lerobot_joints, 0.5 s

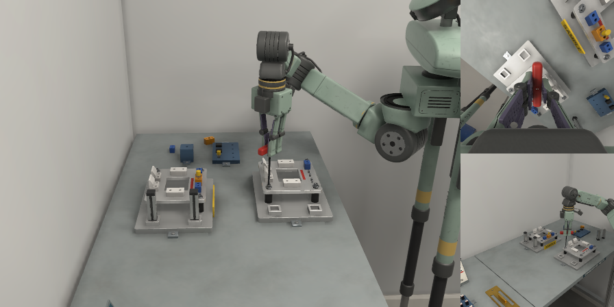R joints 34 110 -59 109 -60 110 -150, 573 171 169, 0 0 -100, 84 -55 0, 14. Torso joints 568. Base. Camera 527 1350 669, 11 -91 -40, -99 -12 -1
{"j1.pos": 33.5, "j2.pos": 109.7, "j3.pos": -59.4, "j4.pos": 109.0, "j5.pos": -59.9, "j6.pos": 109.9, "j7.pos": -150.4, "grip.pos": 12, "t1.pos": 568.0, "forward.pos": 0.0, "left.pos": 0.0, "turn_left.pos": 0.0}

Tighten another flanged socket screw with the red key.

{"j1.pos": 38.3, "j2.pos": 117.5, "j3.pos": -64.4, "j4.pos": 109.5, "j5.pos": -55.1, "j6.pos": 101.9, "j7.pos": -97.9, "grip.pos": 0, "t1.pos": 570.1, "forward.pos": 0.0, "left.pos": 0.2, "turn_left.pos": 0.0}
